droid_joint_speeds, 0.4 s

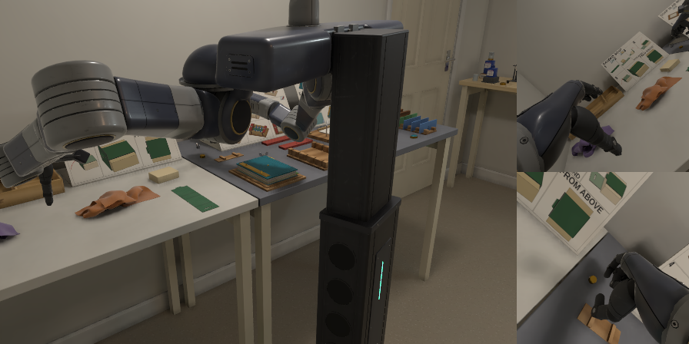R joints 36 56 -42 53 33 -59 1, 687 -361 72, 4 0 -100, 100 -8 4, 20, tips 17 22 106, 17 71 107, 6 43 74, -10 40 66, -22 39 60. L joints 96 103 -114 100 14 30 72, 472 362 223, 47 -28 -84, -72 43 -55, 96, tips 15 12 123, 21 -106 124, 4 -106 125, -13 -107 122, -28 -104 102. Torso joints 634. Base. Camera -441 761 583, 57 -73 -38, -79 -61 -2

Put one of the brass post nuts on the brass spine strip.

[-0.34, 0.18, 0.06, -0.75, -0.20, 0.41, 0.36, 0.80, 0.000, 0.000, 0.000, 0.000, 0.000, 0.000, 0.000, 0.000, 0.000, 0.000, 0.000, 0.000, 0.000, 0.000, 0.000, 0.01, 0.00, 0.00, 0.01, 0.00, 0.00, 0.00, 0.00, 0.000, 0.000, 0.000, 0.000, 0.000, 0.000, 0.000, 0.000, 0.000, 0.000, 0.000, 0.000, 0.000, 0.000, 0.000, 0.000, 0.000, 0.000, 0.000]
